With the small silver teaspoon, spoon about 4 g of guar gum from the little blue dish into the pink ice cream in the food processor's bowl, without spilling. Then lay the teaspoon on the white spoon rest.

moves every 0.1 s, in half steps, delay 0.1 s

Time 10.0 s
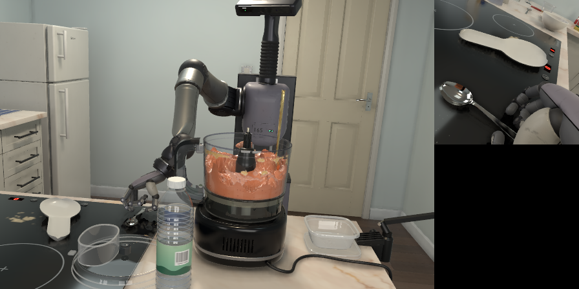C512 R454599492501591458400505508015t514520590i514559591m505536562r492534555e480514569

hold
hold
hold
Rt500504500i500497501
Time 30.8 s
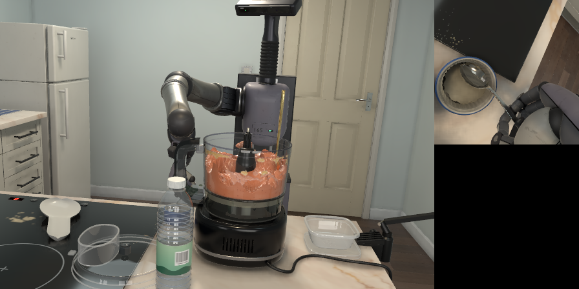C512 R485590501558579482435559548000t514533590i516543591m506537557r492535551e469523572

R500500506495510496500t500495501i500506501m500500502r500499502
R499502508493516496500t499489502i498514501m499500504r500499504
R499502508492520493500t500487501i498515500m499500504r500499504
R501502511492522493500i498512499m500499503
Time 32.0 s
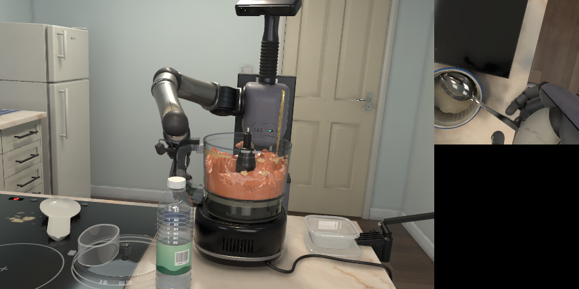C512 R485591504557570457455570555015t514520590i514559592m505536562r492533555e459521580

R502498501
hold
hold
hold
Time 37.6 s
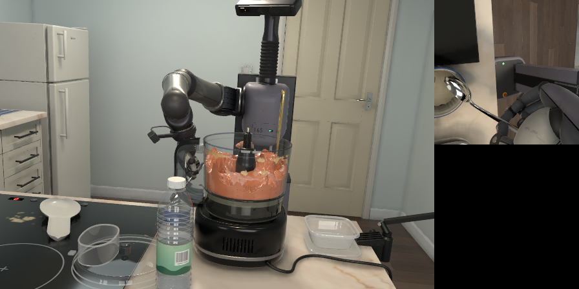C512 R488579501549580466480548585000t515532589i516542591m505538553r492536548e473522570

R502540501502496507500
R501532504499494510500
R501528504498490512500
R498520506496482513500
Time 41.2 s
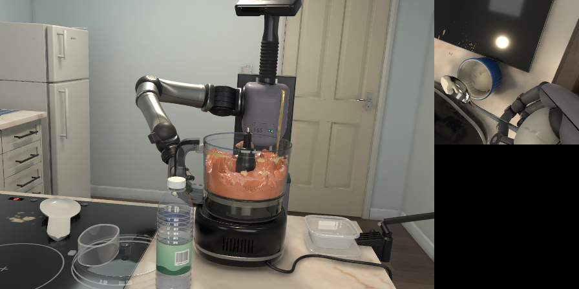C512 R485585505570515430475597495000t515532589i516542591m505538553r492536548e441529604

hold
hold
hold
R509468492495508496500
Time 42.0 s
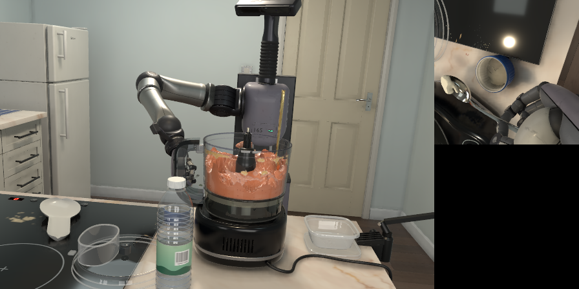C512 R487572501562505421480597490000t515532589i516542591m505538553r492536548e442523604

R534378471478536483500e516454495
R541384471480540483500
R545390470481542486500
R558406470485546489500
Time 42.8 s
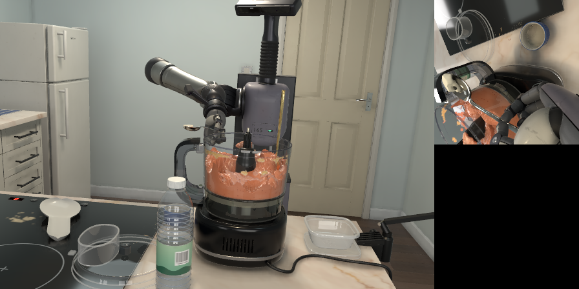C512 R504541491518485403484597482000t515532589i516542591m505538553r492536548e454511591

R595458478503550499500
R591458476503550497500
R588460473506546495500
R579462464509538490500
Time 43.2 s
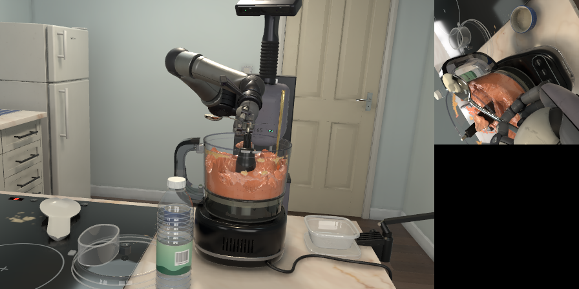C512 R517534487490487401482598489000t515532589i516542591m505538553r492536548e473504578

R569466455515530486500
R553470445522518478500
R538472439526510471500
R524474443526502464500
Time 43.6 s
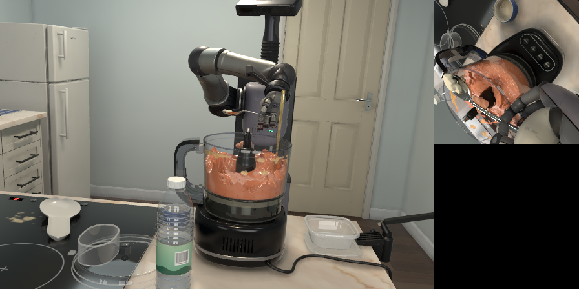C512 R527530478475500403492600502000t515532589i516542591m505538553r492536548e490504571

R513476452521500459500
R506476468516498457500
R499478483513500454500
R494478492511500453500
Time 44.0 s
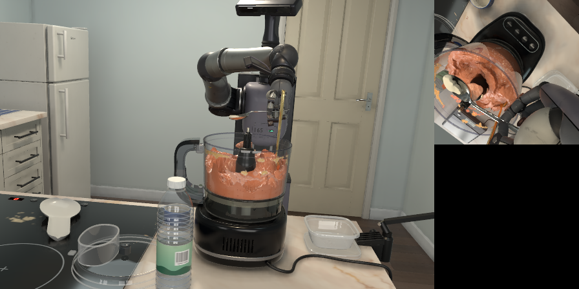C512 R528527471478517404516598513000t515532589i516542591m505538553r492536548e494508568

R490480497509500451500
R490480499507500450500
R492482499507500452500
R490480499507500452500
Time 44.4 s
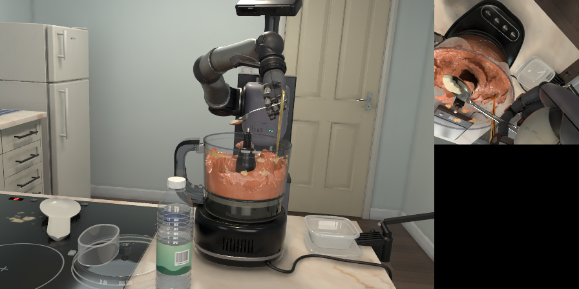C512 R527524471484527405542589518000t515532589i516542591m505538553r492536548e490510568

R487482500507500452500
R484484499507502450500
R480486498507502450500
R476486497507504450500
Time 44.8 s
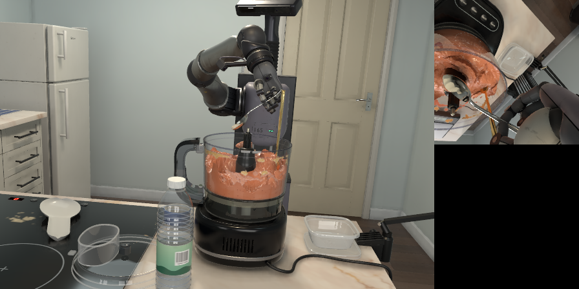C512 R524522470492535407565573522000t515532589i516542591m505538553r492536548e485512568

R473488498507504452500
R473488498505504451500
R471490497505504451500
R471490497505504451500
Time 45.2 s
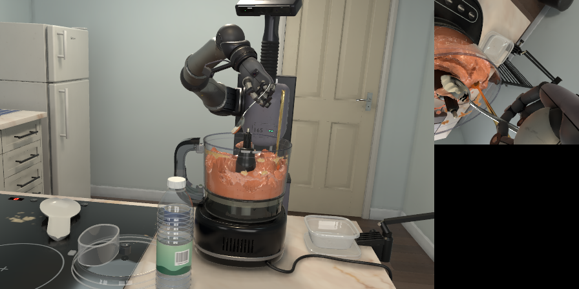C512 R520521470500540408583551522000t515532589i516542591m505538553r492536548e480516568

R472490495507506452500
R474490496507506452500
R476490497506506454500
R475490498506504456500
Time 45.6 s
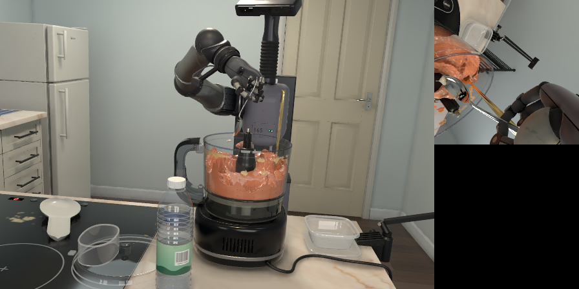C512 R516520469509542410594525521000t515532589i516542591m505538553r492536548e476520568

R477490499504504461500
R487494500502502473500
hold
R501498503
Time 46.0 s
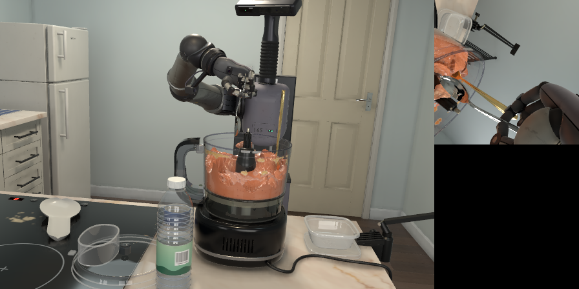C512 R512519468515542410598508520000t515532589i516542591m505538553r492536548e474524569

hold
hold
R503498503500500500500
R504498501
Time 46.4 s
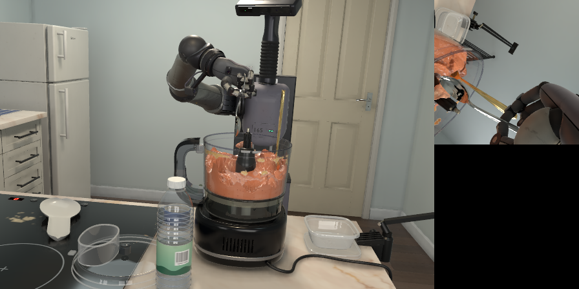C512 R512519468515542410598507520000t515532589i516542591m505538553r492536548e473524569

hold
hold
hold
R507492513499494510500
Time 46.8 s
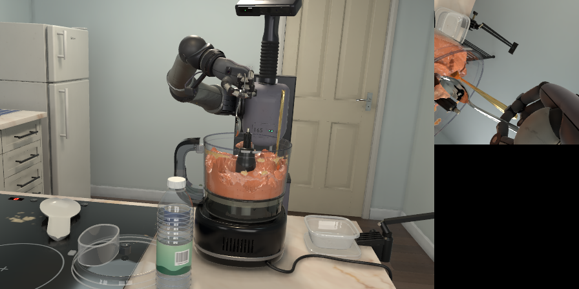C512 R512519468515542410598507520000t515532589i516542591m505538553r492536548e474524569

R510486520498490520500
R516478530497484530500
R518478537497480537500
R516478543497478541500
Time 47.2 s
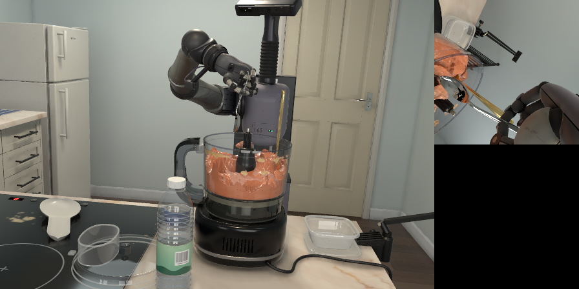C512 R514516472516543411594521527000t515532589i516542591m505538553r492536548e474520569

R514484548497476541500
R509492557498472539500
R504500566499468537500
R502508574499466535500
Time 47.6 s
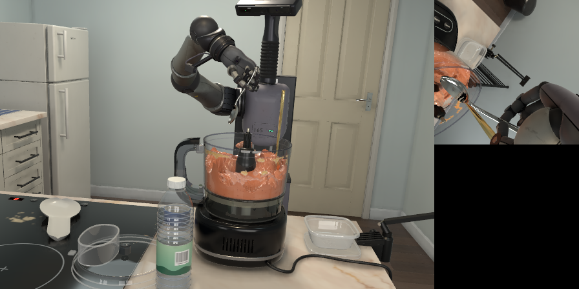C512 R516515480519545413582541539000t515532589i516542591m505538553r492536548e473516571

R501514578500464534500
R497520581500464534500
R496522578500462532500
R492524573499462529500
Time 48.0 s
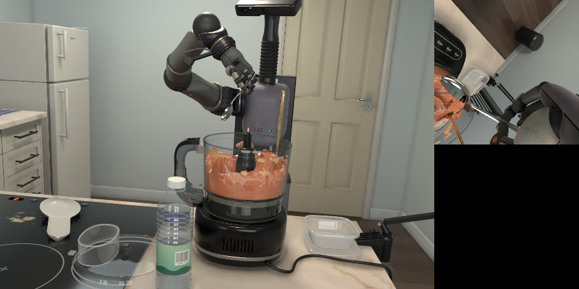C512 R515518493527549417563556554000t515532589i516542591m505538553r492536548e466516576

R487526561500460527500
R475534545500458525500
R466542527501456523500
R460548515500456521500
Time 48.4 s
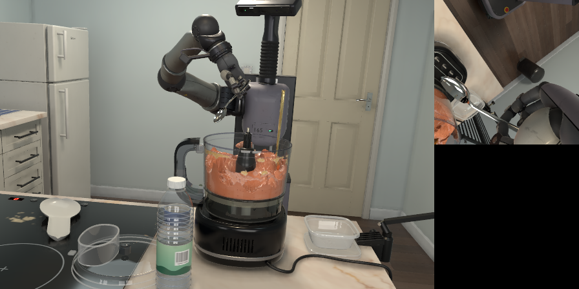C512 R512523502538553425540564566000t515532589i516542591m505538553r492536548e462518578

R456550507500456521500
R453550504500456521500
R453550504500454521500
R453550504500454519500
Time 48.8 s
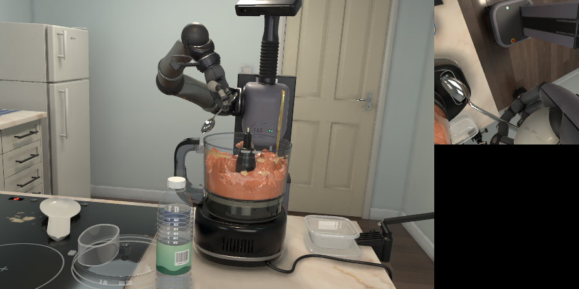C512 R504532503550558436515567572000t515532589i516542591m505538553r492536548e462520578

R453552502500454519500
R453550502498456518500
R453550502498456520500
R455550503498456520500
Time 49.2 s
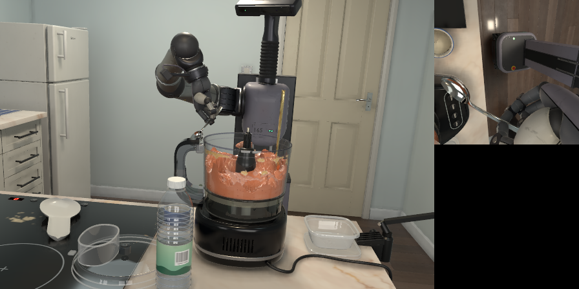C512 R496541503558563449489568572000t515532589i516542591m505538553r492536548e462522576

R455550503500454521500
R458550501500454519500e510498495
R460552502500454519500e508498494
R462552501501456517500e511498493
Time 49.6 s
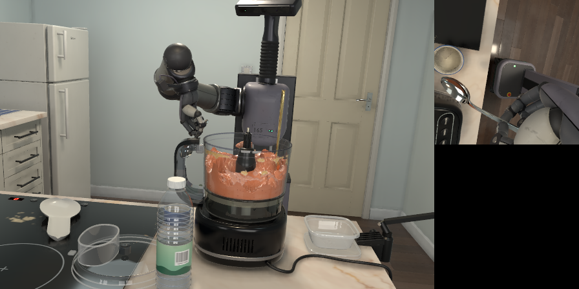C512 R489550504562570465463566566000t515532589i516542591m505538553r492536548e464523575

R466552500503454516500e516504488
R473554500505454516500e522502484
R477554499505454516500
R477554499505454516500
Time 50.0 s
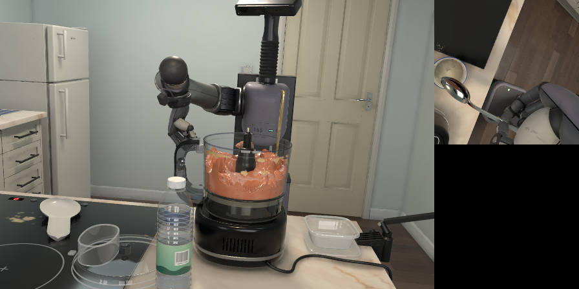C512 R483559504563576483442560555000t515532589i516542591m505538553r492536548e467523573

R477552499506454514500
R477552499506454514500t502507498r500501499
R480552498506456514500
R482550498504458514500
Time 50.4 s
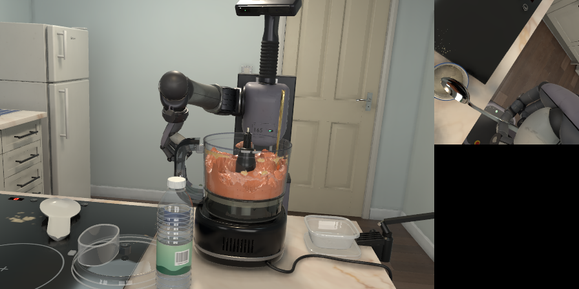C512 R479569504558581502425553539000t515532590i516542591m505538553r492536547e471526570

R485542500505464512500
R491528501502476507500
hold
R499502502499496502500
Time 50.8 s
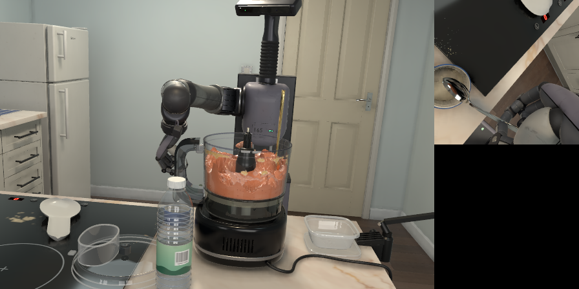C512 R477574504553584513417548527000t515532590i516542591m505538553r492537547e472528568

hold
R502498501
hold
hold
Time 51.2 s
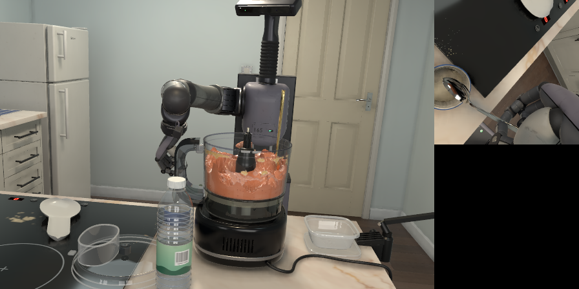C512 R477575504553584513417548527000t515532590i516542591m505538553r492537547e472528568

hold
R502512501501504498500
R500526500503508497500
R501540498504512495500
R499546497504512493500
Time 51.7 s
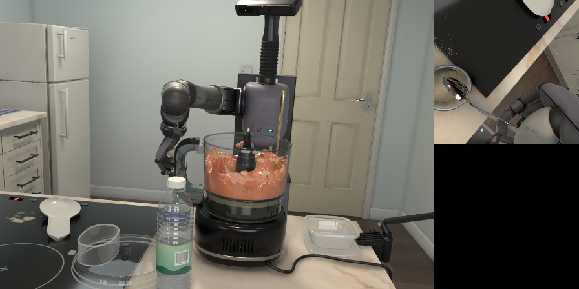C512 R477577504554583512418549530000t515532590i516542591m505538553r492537547e473530568

R501542498504510495500
R501538498
R502532501498502499500
R502526501494496498500
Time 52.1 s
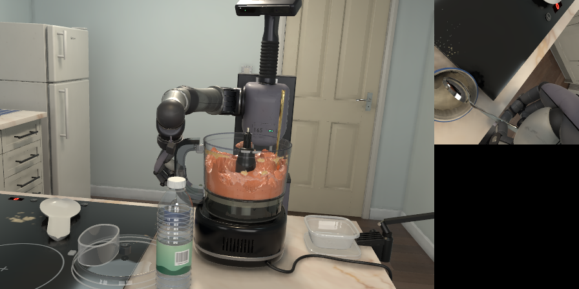C512 R476584503557581511421550535000t515532590i516542591m505538553r492537547e475534566

R503520503489484494500
R503514503488474492500
R505510504487468489500
R503506503487468488500
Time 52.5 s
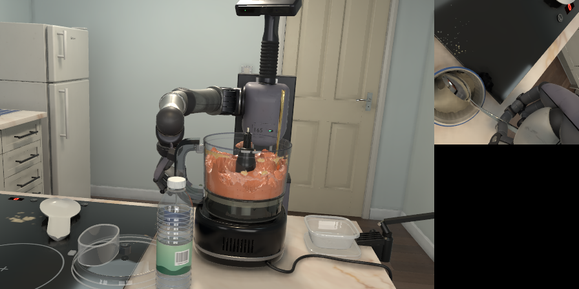C512 R477588503558580512420554525000t515532590i516542591m505538553r492537547e470535569

R503506503489476482500
R505506504490486478500
R506506508492500472500
R509502511491512470500
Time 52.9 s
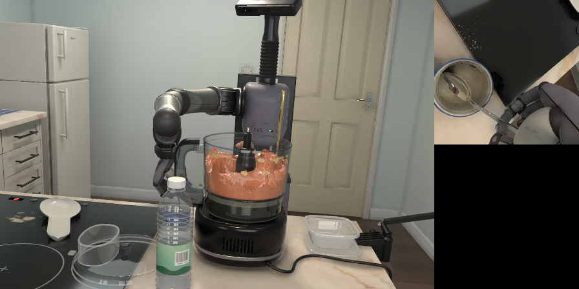C512 R477589503564575515424564511000t515532590i516542591m505538553r492537547e466536571

R508502513487522469500
R510500514482528469500
R508500513477532474500
R510498514474532477500
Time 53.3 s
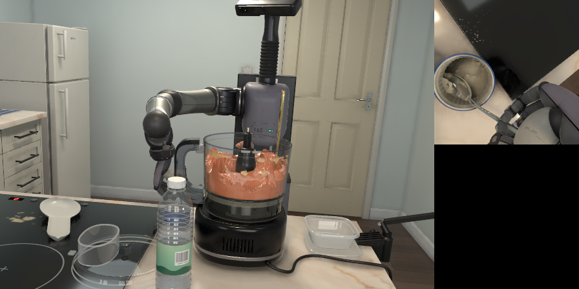C512 R479590505578563502437577514000t515532590i516542591m505538553r492537547e457538579

R508500513471532478500
R509498511471530478500t501507496
R506494508472526474500
R504492508474520469500
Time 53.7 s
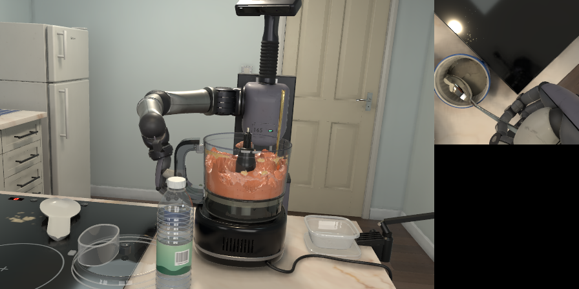C512 R480589506583552478450586511000t515532590i516542591m505538553r492537547e447540590

R501488504476514463500
R497488503479510460500
R495486503480506458500
R495486503480506456500
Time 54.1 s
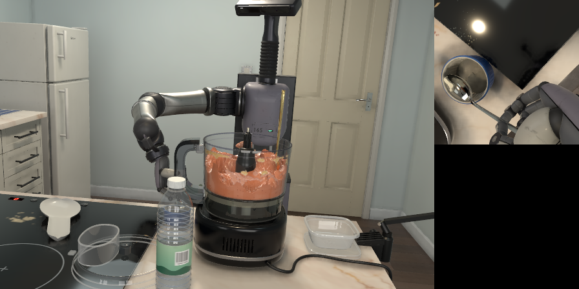C512 R480587506589530466469595503000t515532590i516542591m505538553r492537547e443544597

R495488503480506458500
R497488501482504463500
R497492501487504475500
hold
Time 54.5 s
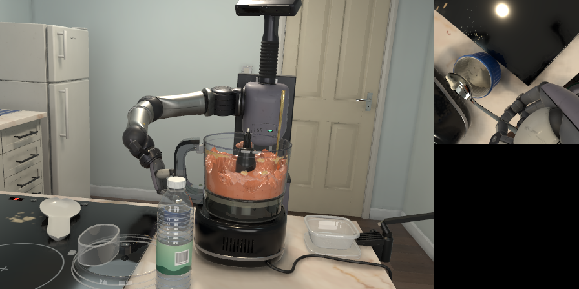C512 R479585506592505461491599493000t515532590i516542591m505538553r492537547e442547600

hold
hold
hold
hold
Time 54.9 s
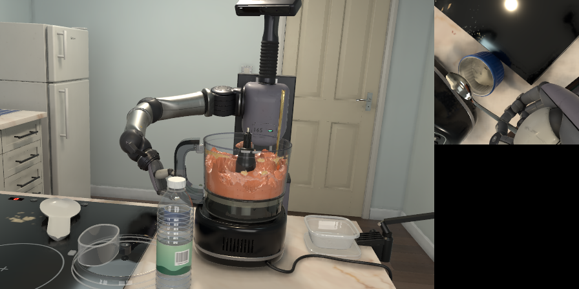C512 R479584506592501460495599491000t515532590i516542591m505538553r492537547e442548601

hold
hold
hold
R508488501492508498500
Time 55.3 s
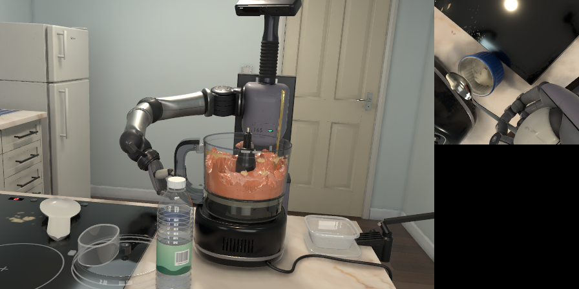C512 R479584506592501460495599491000t515532590i516542591m505538553r492537547e442548601

R517478499487518496500
R524466497480528491500
R528456496476532490500
R532444493476538490500
